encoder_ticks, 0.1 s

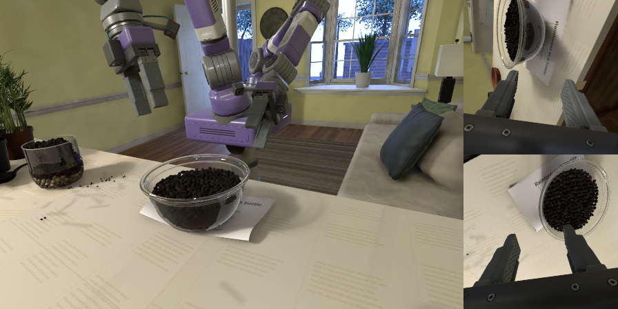R joints 52 -3 -30 103 15 54 14, 134 -594 1122, 30 -8 -95, 92 -25 31, 60. L joints -40 68 28 94 16 -11 32, 270 -432 1032, 7 -84 -53, -5 53 -85, 60. Torso joints 277. Camera 517 -946 1201, -49 80 -35, 86 50 -6
2637,2014,1707,3214,2221,2668,2205,60,1597,2820,2369,3122,2226,1920,2408,60,277

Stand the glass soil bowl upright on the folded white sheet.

2637,2015,1707,3216,2222,2666,2204,60,1597,2822,2369,3119,2225,1921,2407,60,277
